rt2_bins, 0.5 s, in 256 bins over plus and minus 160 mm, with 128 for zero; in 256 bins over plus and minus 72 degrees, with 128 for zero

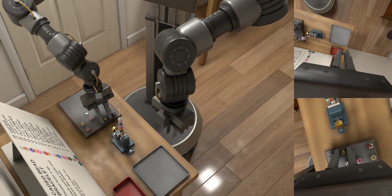R 495 -18 27, 19 36 -91, 88 -47 0, 25. L 609 281 277, 0 -1 -100, 40 92 -1, 11. Base. Camera 1091 430 1045, -57 -26 -78, -41 91 0

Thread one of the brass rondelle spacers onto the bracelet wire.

0 128 128 133 128 128 128 237 128 128 128 128 128 128 254 128 128 128
